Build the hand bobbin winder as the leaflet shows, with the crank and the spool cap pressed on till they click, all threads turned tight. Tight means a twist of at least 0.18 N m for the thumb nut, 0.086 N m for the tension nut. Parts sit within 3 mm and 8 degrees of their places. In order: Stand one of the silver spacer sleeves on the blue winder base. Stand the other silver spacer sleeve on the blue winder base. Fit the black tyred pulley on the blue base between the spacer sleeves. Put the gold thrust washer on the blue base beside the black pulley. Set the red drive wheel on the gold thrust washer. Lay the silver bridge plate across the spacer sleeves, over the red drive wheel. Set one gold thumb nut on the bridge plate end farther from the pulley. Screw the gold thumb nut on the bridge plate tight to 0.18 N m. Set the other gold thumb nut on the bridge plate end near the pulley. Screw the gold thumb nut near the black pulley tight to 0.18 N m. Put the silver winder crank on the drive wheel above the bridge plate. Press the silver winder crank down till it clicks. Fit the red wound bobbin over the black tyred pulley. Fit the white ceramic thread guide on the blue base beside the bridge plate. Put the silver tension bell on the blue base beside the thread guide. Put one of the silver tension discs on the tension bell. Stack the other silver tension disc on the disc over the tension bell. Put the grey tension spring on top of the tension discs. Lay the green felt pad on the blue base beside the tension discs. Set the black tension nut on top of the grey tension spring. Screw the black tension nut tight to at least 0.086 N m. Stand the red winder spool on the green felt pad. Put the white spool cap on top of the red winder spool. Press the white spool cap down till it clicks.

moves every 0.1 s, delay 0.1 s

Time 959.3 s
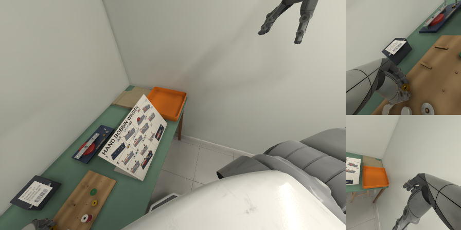C548 R597527371500600500455500589104t509490633i525612635m507613635r489613631e645537297 L372675238500600500583500444018t516468634i526433636m507433635r489457569e401597140

Lt501488497i499508498r500500497
L500499500t501488497r500500497
L500495500t501488497r500500497
L500489499t501488497m500505498r500499497
L500480499t501487497i498509497r500499497e491486497
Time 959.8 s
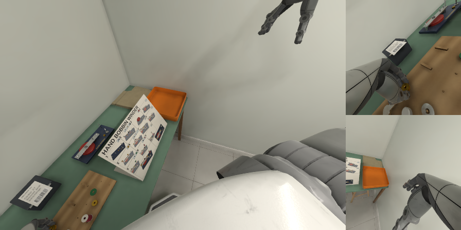C548 R597527371500600500455500589104t509490633i525612635m507613635r489613631e645537297 L372673238500600500583500444018t516468634i526434636m507433635r489457565e401597140

L500474502t501487496r500499497e487483499
L498473516500504500500t501487496
L495475533500507500500t501486496r500499498
L493478544500510500500t502485496
L493481548500512500500t502484496i498510497m499506498r500498499
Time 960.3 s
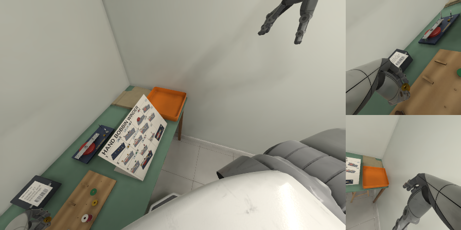C548 R597527371500600500455500589104t509490633i525612635m507613635r489613631e645537297 L370661248500600500579500439018t516468634i526434636m507434635r489455561e392591143

L493482549500513500500t502484496e465496539
L493484549500514499500t502484496
L493489550500515499500t502484496
L493495551501515500500t502485496
L493499551501515500500t502485496
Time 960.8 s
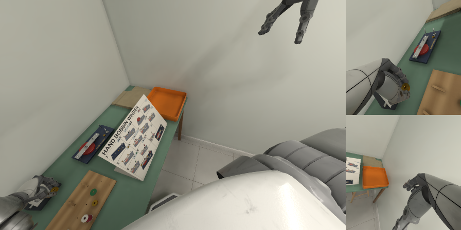C548 R597527371500600500455500589104t509490633i525612635m507613635r489613631e645537297 L366654274500600499561499421017t516467635i526434636m506434635r489453560e375590164

L493501551501515500500t502485496
L493503551501515500500t502484496
L493505551501514499500t502484496
L493505549501512499500t502484496
L494505545502510500500t501485495
